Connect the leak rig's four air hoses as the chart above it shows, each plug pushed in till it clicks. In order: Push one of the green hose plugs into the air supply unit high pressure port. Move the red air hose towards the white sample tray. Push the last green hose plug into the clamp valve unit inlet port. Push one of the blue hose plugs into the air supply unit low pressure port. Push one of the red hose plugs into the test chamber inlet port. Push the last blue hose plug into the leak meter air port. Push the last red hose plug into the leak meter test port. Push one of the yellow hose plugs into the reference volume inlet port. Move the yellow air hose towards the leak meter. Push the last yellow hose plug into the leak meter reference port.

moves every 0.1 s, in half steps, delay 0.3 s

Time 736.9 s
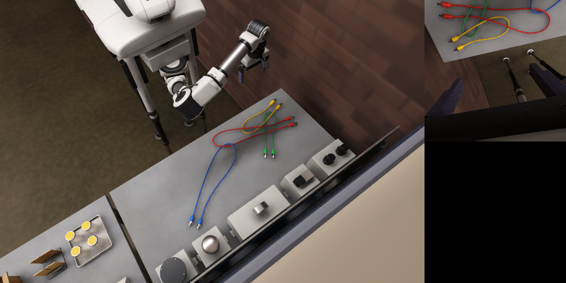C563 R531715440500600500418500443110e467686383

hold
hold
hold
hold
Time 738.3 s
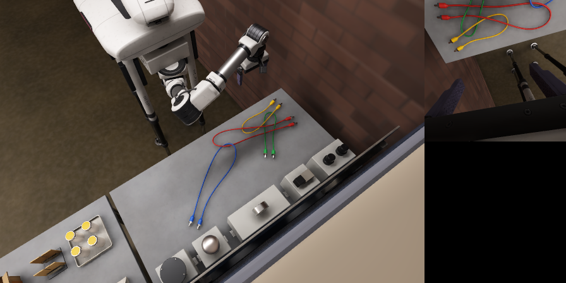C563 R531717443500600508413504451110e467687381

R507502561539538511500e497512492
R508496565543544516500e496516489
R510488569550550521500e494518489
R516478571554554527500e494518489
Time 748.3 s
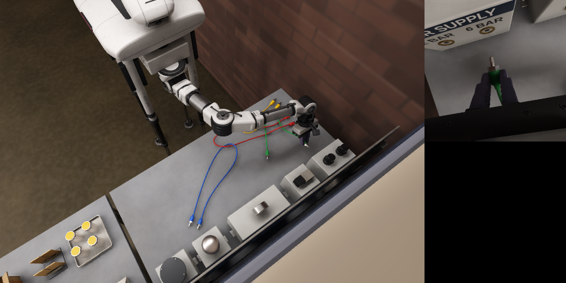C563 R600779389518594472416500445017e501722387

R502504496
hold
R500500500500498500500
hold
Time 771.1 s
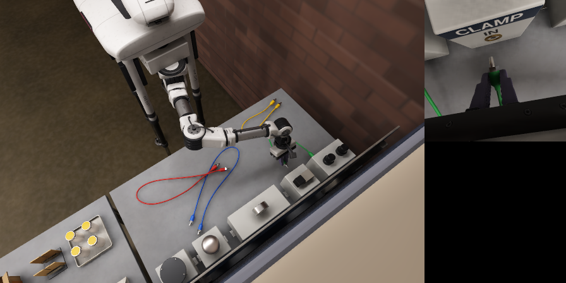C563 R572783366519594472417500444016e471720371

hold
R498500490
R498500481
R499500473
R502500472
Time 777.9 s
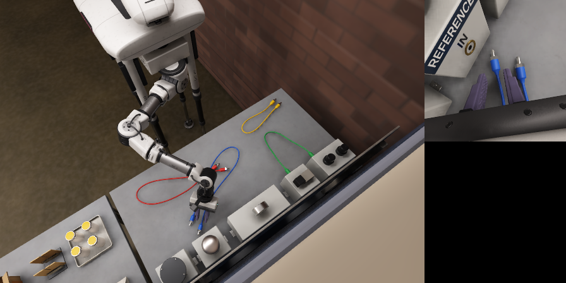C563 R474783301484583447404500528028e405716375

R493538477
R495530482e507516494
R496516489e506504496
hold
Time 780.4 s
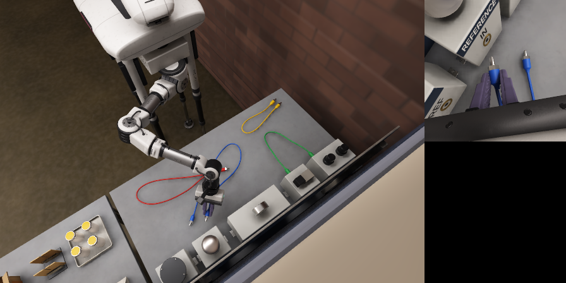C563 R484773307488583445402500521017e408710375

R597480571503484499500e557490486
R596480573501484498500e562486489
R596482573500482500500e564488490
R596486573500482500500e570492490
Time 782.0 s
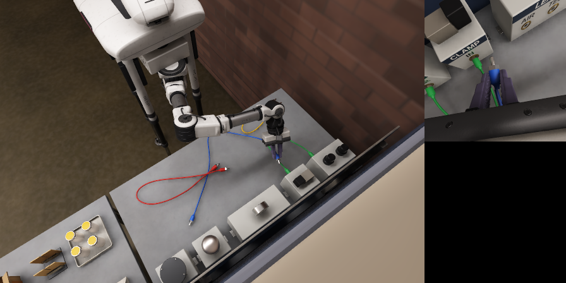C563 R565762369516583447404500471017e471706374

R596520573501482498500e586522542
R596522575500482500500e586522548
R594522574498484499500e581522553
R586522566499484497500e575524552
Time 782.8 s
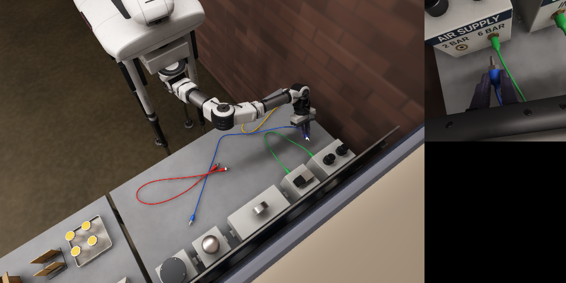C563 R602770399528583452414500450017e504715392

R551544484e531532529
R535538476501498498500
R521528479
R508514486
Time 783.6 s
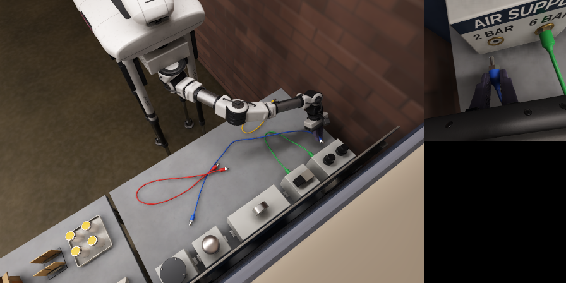C563 R619783398531583454417500444017e514724401

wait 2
R500500491
R499500482
R499500473502500501500
R502500472
R505500474
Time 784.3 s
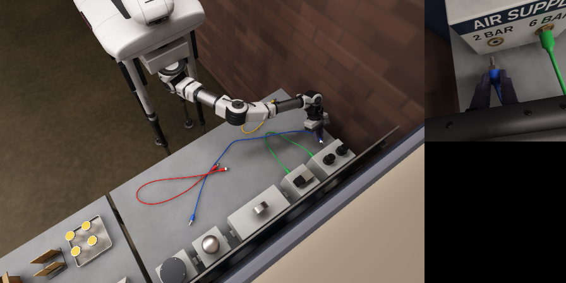C563 R619783397531583454417500444017e514724400

R510500478
R512500483
R510500487
hold
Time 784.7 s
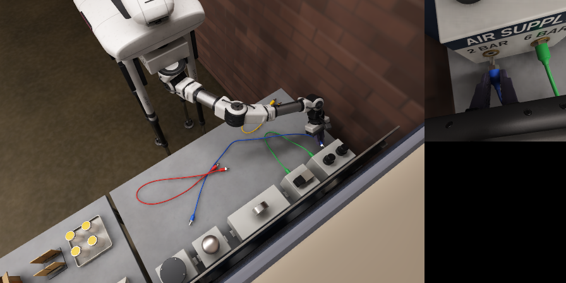C563 R620783392531584455417501444017e514725400

hold
hold
R508500488
R513500482
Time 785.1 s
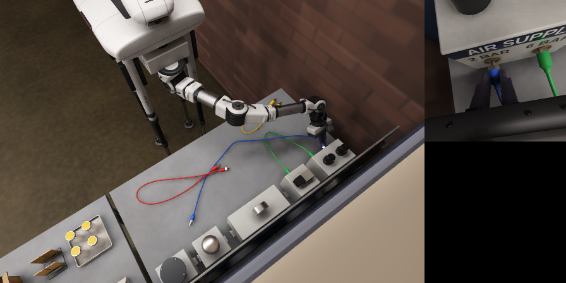C563 R621783390531584455417500444017e514726401

R514500478
R514500478
hold
hold
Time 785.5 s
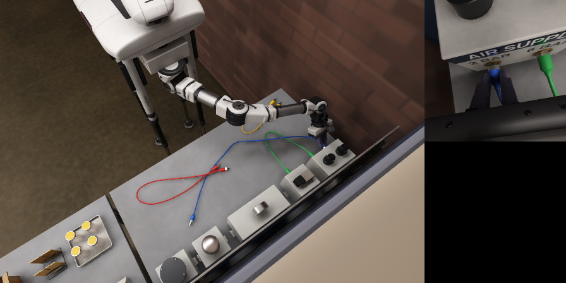C563 R622783389530584456417500444017e515726402

R507500490
R503500493
R501500498
R499500502
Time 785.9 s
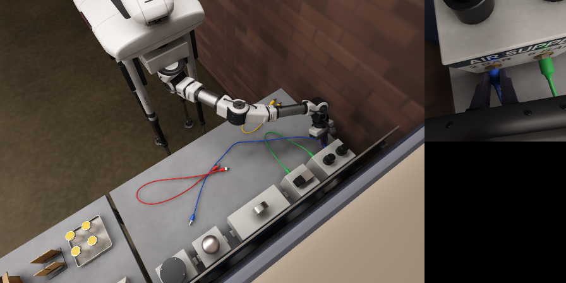C563 R623783388530585456417500444017e516727402

R499500502498500499500
hold
hold
R499500502500500500512
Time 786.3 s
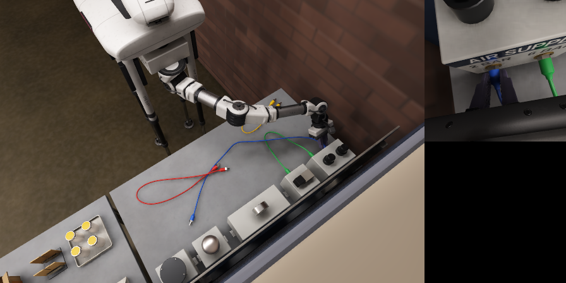C563 R623783388531584455417500444017e515727401

hold
hold
hold
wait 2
R497494503
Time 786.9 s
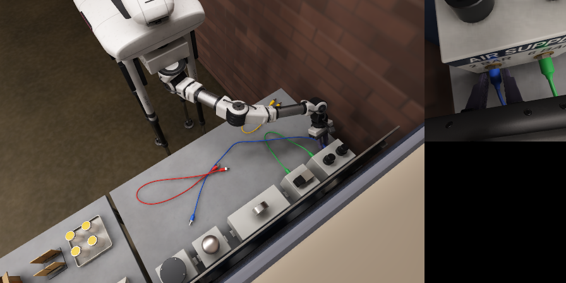C563 R623783389531584455417500444029e515727401

R494484508e497484497
R486466516e491470491
R475446526502498501500e485460484
R455440526501494503500
R437448517502488501500
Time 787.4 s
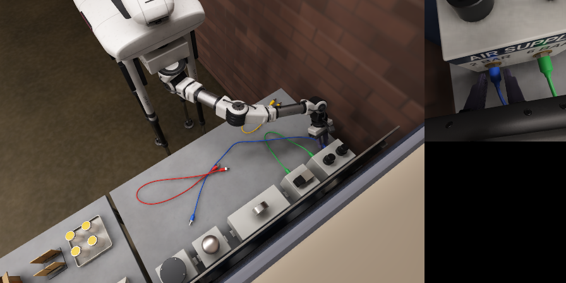C563 R622781390531584455417500444029e514724401

R415468498504482502500
R400486483505476504500e399474418
R392498472506472505500e387482420
R391502470506470505500e381486428
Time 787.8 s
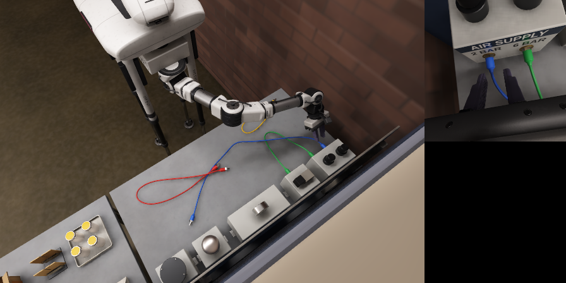C563 R612770394534584457421500439029e503716390

R391504470505470504500e377494437
R390502472504470506500e377498448
R388502471504470506500e377504457
R389502469504470506500e373504466
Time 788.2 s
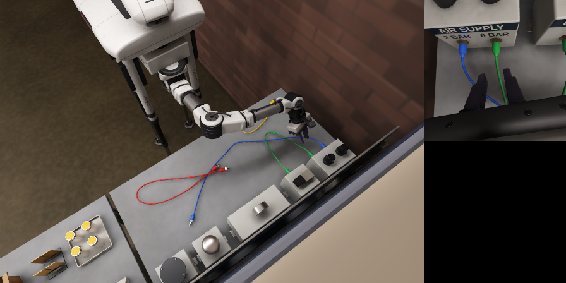C563 R593769389538586466432501426029e485713378

R389504469504470506500e373508475
R388504471504470506500e369510484
R388502471504470506500e374514493
R389502469504470506500e374516502
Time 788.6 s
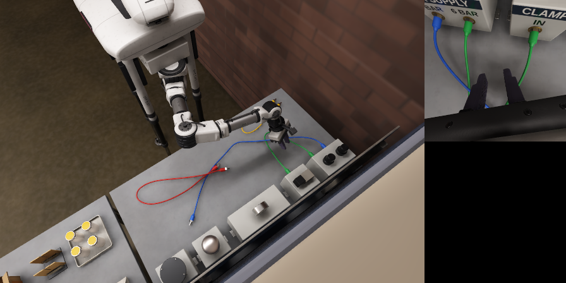C563 R570769383541588475449500414029e460713369

R389502469504468506500e377518510
R388504471502468505500e380522518
R386502470502470505500e383524525
R387502468501470507500e391522531
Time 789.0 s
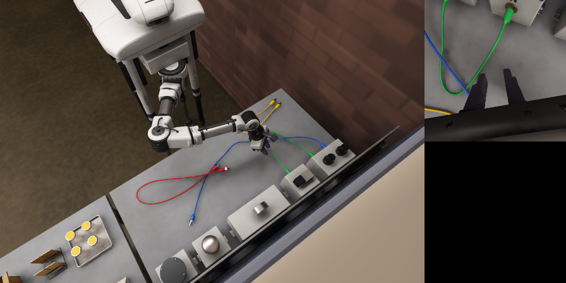C563 R545770376541590487471500404029e428716368

R387502468501470507500e397524537
R387502468501470507500e405528540
R389508469499470506500e412530543
R393514471499470506500e423528544
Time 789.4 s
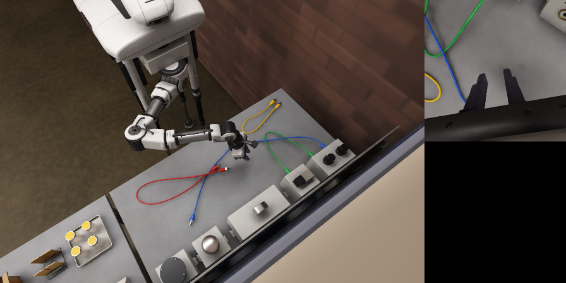C563 R522771370539592497492500400029e406721374

R408528475499474506500e439530538
R434542481500480504500e462528526
R466548489500486504500
R489542495
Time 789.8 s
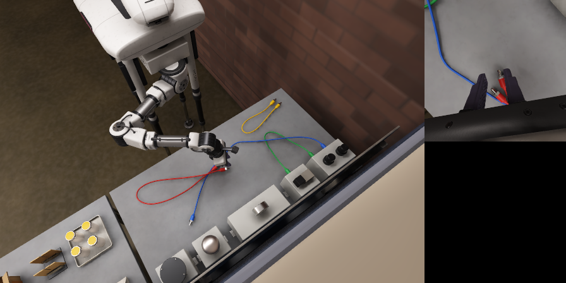C563 R500772364536593505513500401029e390727382

R500526500
hold
R502502501
hold
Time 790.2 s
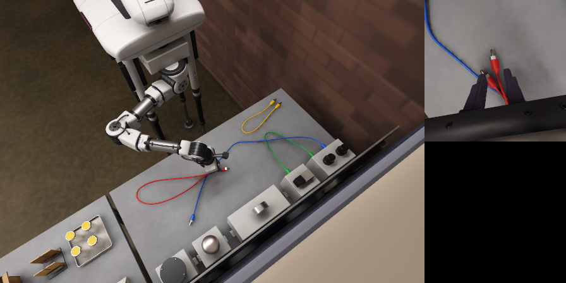C563 R494781362533594508521500402029e388732384

hold
R502508501
R505516502
R512528503
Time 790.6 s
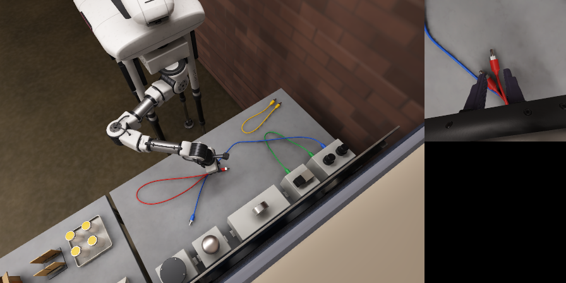C563 R494782362533594507521500402029e388732384

R516536503
R516540503e509516489
R514540504e510514493
R510530502e506514496
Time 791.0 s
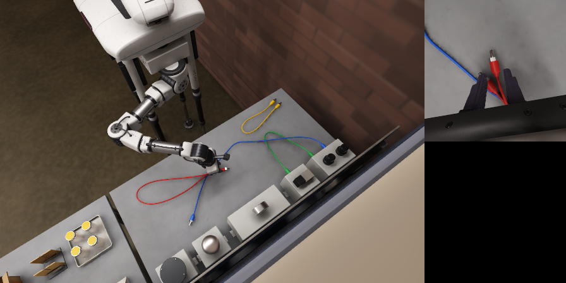C563 R495785362533594507521500402029e389733383

R508520502e506506496
hold
R502506501
hold
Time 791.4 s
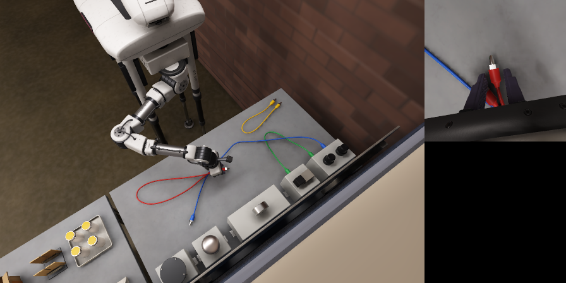C563 R498793363533594508521500402029e391737381

R500500500500500500471
hold
hold
hold
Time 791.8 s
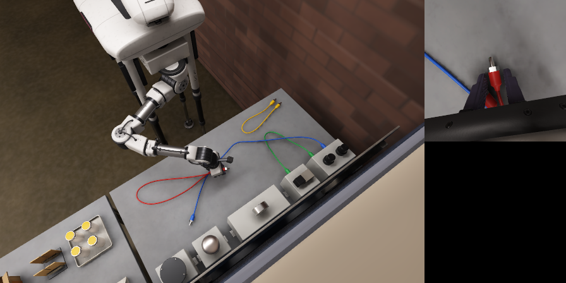C563 R499794363533594507521500402029e391737381

hold
hold
R497486501
R494470499
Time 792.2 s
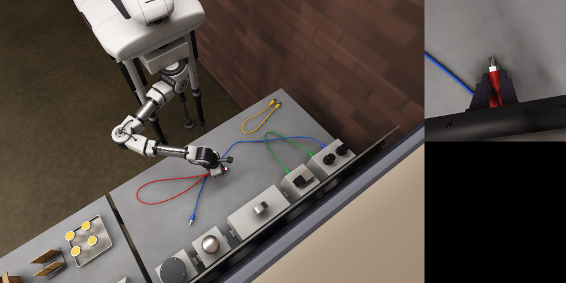C563 R499794363533594507521500402017e391737381

R487442494500502500500
R478422486500504500500
R465412466500512500500e476454518
R450416446500522500500e469454525
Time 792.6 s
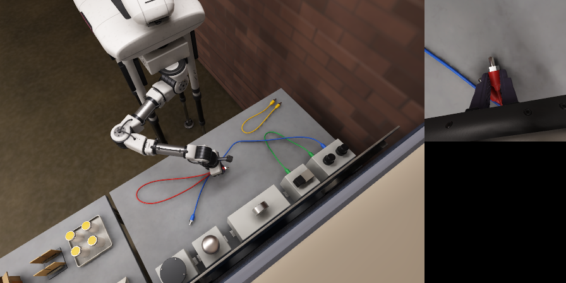C563 R497788363533594507521500402017e390735382

R438434428500532500500e470464526
R431452416500536500500e470478526
R425466409500540500500e476480524
R424472406500542500500e479482521
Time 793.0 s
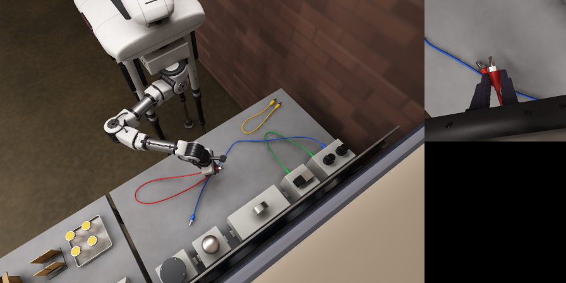C563 R488771353534594502507500400017e385726386

R424476406500542500500e486482516
R423480405500542500500e491486511
R423490405499542502500e494488508
R423496405499542502500e498490504
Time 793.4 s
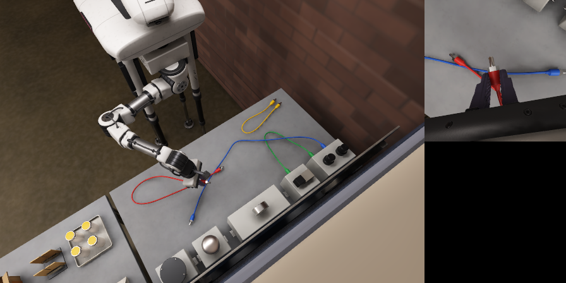C563 R475766336534594494482501402017e381724390

R423506405499542502500e503496497
R422512407499542502500e508500493
R422524407497542501500e509508489
R425532409497540501500e513510486
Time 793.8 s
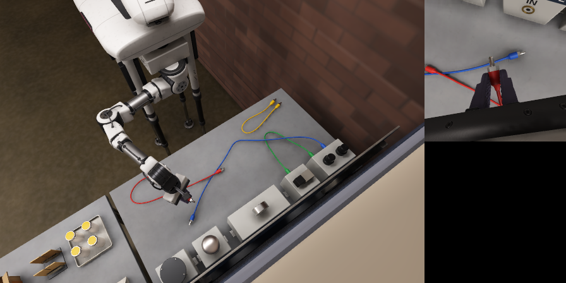C563 R457764314530594484450501413017e380721391

R434536415500536500500e520512481
R445536422499532502500e527512475
R464538431499526502500e530518474
R479542435499520502500e535522472
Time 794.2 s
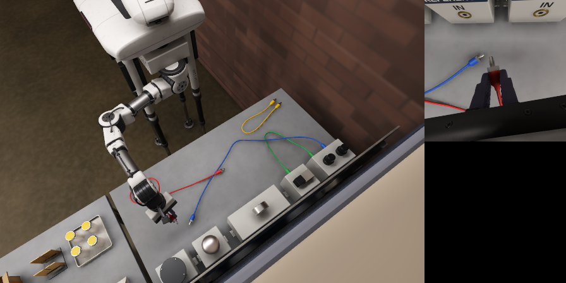C563 R444768298525594477430501428017e382723389

R497546439498514499500e541524468
R508548444497508501500e546522466
R515540458499504502500
R515526472
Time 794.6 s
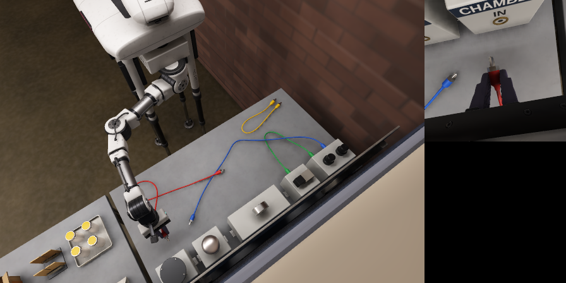C563 R437776284520594473419501441017e388726384

R510514487
hold
hold
hold
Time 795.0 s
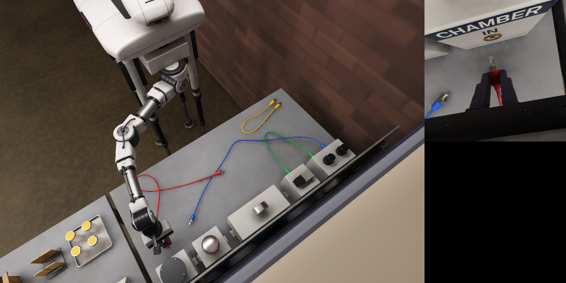C563 R439783276519594472417500444017e397730377

hold
R502500492498500499500
R501500483497502497500
R503500475495502496500
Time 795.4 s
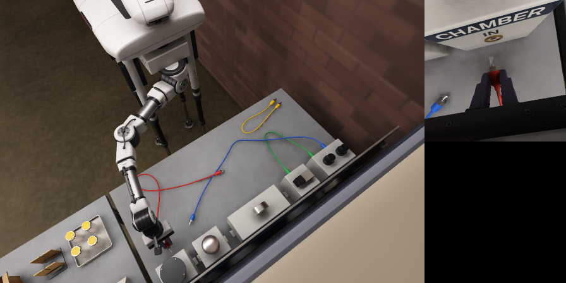C563 R439784276519594472417500444017e397730377

R504498471493500497500
R508498473
R510500478
R512500483
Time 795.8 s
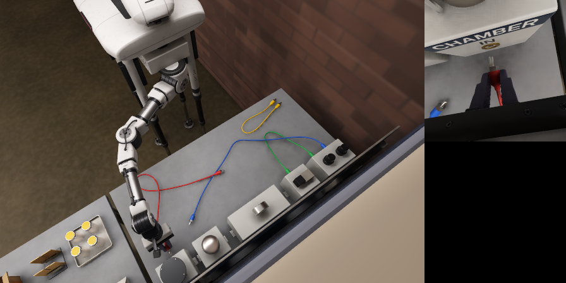C563 R440784272521593470417501444017e399731376

R508500486
hold
hold
R504502495
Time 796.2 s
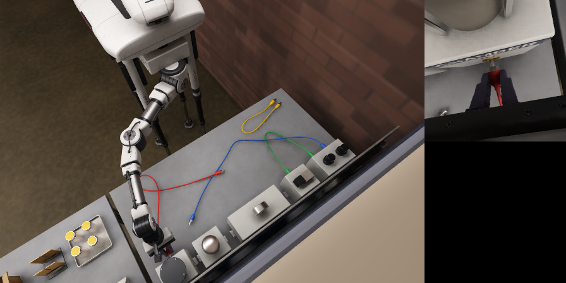C563 R442783268521593469417500444017e405732373

hold
hold
R506502492
R510502487
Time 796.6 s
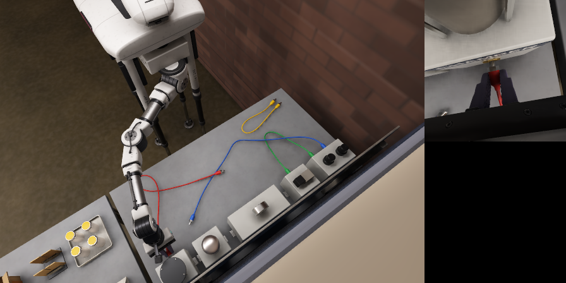C563 R442783267521593469417500444017e405732373

R512502483
R514502480
R513502482
hold
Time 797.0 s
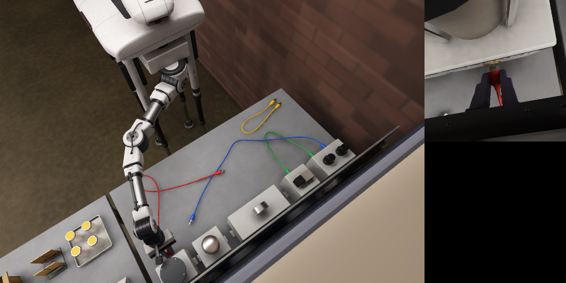C563 R442783266521593469417500444017e408732372

R506502492
R503502497
R500502500
R498502504
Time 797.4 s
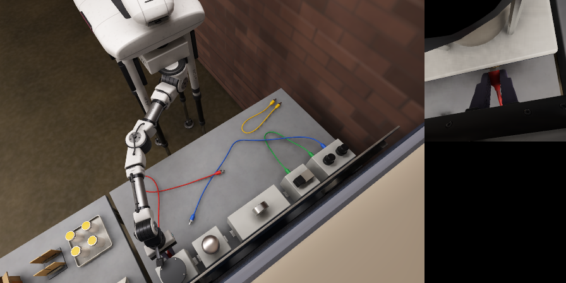C563 R443783266521593470417500444017e410732371

hold
R498500504
hold
hold
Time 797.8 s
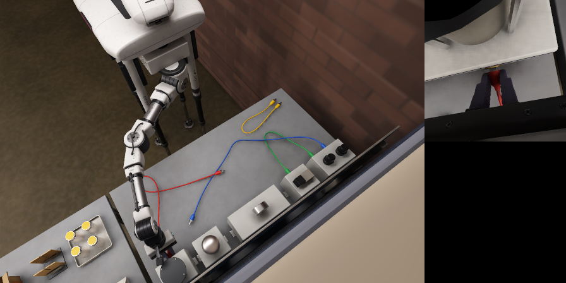C563 R443783266521592468417499444017e408732372

R498500504503500499512
hold
hold
hold
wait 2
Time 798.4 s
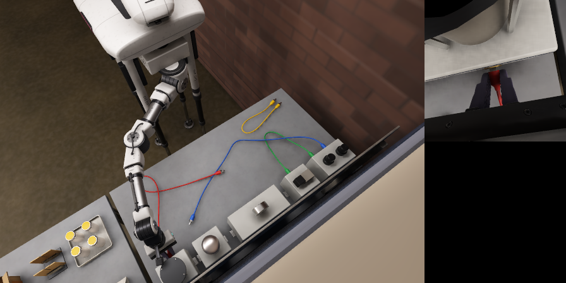C563 R443783266522592468417500444017e408732372

R498496504
R497484507
R492464514500502500500e480472511
R490442522e468462516
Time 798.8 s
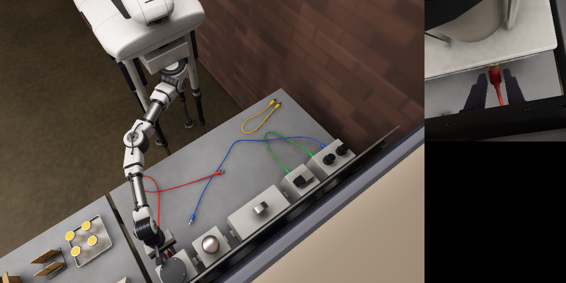C563 R443783266522593469417500444029e407732372

R493436534500508500500
R506442545500518500500
R520468557502532501500
R538484566502544501500e463462529
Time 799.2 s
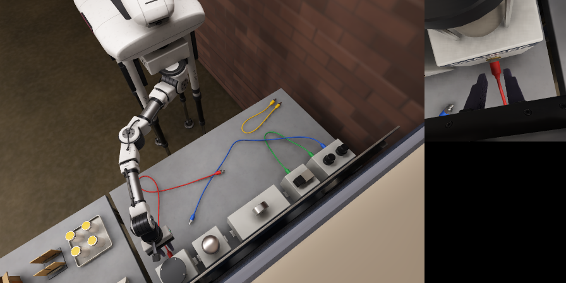C563 R441773271521592468416500446029e401726375

R549500575504550502500e477460522
R553506581504554500500e489460515
R555506582504556500500e498460510
R555506582503558499500e511464501
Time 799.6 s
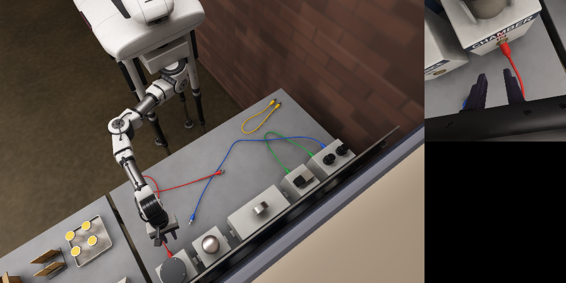C563 R448769284510593464404500472029e393719381

R556512580503556499500e520470494
R552520574504554500500e524478491
R541532559504548500500
R529544537503536499500
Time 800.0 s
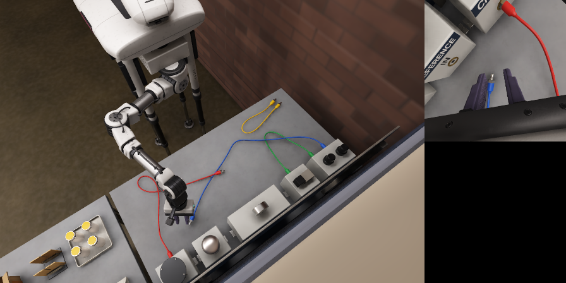C563 R459771301496593464401500511029e394711382

R514548517503522499500
R505540504500510500500
R499526497500504500500
hold
